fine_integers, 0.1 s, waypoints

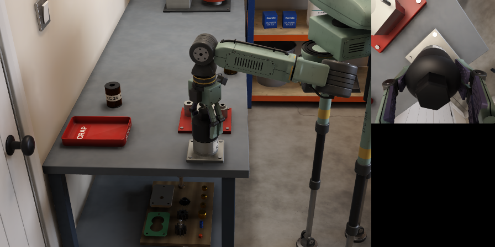R 679 139 95, 0 -1 -100, -43 90 0, 76. Base. Camera 1103 1392 916, -24 -82 -52, -95 30 -4
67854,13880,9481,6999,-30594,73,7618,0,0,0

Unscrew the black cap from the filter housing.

68037,13824,9671,17050,-26443,-19,6395,-21,6,2
